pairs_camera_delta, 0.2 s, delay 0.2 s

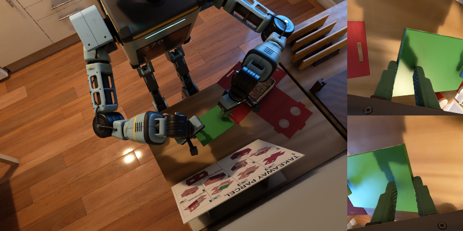R 93 72 983, 40 17 90, -74 64 21, 26. L 208 -5 1002, -20 56 80, -81 37 -46, 26. Base. Camera 1038, -11 -39 -91

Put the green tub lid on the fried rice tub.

R: position x=+68 y=-55 z=+14 rotation rx=+0.3 ry=-0.4 rz=-3.4 grip=-2 | L: position x=+57 y=-56 z=+17 rotation rx=-0.6 ry=-1.5 rz=-2.0 grip=-2 | base forward=+0 left=+0 turn_left=+0.0
